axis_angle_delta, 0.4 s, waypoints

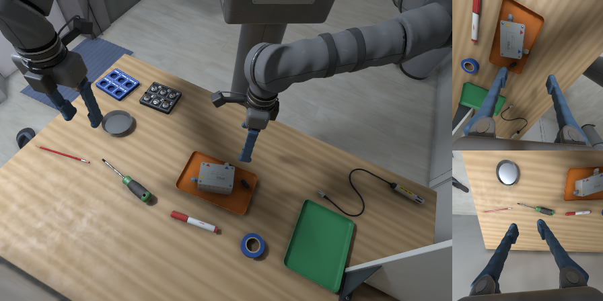R 398 -512 1032, -1 2 -100, 39 92 1, 45. L 426 -138 921, 1 -2 -100, -96 28 -1, 92. Camera 791 -312 1517, -49 16 -86, 16 98 10

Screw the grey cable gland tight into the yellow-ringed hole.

done
